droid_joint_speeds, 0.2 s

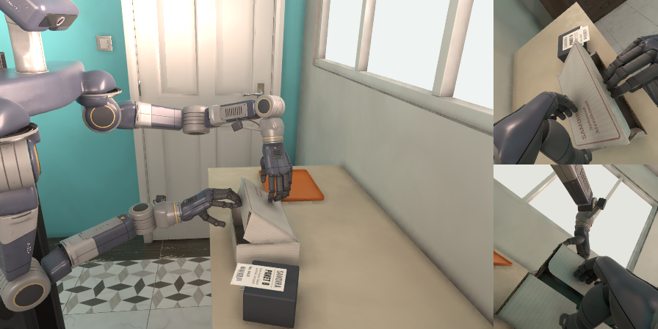R joints 55 -10 -102 95 -100 -31 87, 467 108 95, 82 23 -52, 50 14 85, 68, tips 15 5 124, 21 89 125, 4 88 125, -12 89 122, -27 88 110. L joints 29 81 -67 63 83 -91 -39, 575 168 146, -10 29 -95, -33 89 30, 69, tips 15 -5 124, 21 -89 125, 4 -88 125, -12 -89 122, -28 -91 109. Torso joints 548. Base. Camera 561 -825 599, -5 93 -36, 100 6 2

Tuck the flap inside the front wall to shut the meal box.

[-0.11, 0.18, -0.03, -0.16, -0.15, -0.18, 0.36, 0.29, 0.000, 0.000, 0.000, 0.000, 0.000, 0.000, 0.000, 0.000, 0.000, 0.000, 0.000, 0.000, 0.000, 0.000, 0.000, 0.06, -0.08, -0.03, 0.14, -0.04, 0.03, 0.06, 0.29, 0.000, 0.000, 0.000, 0.000, 0.000, 0.000, 0.000, 0.000, 0.000, 0.000, 0.000, 0.000, 0.000, 0.000, 0.000, 0.000, 0.000, 0.000, 0.00]
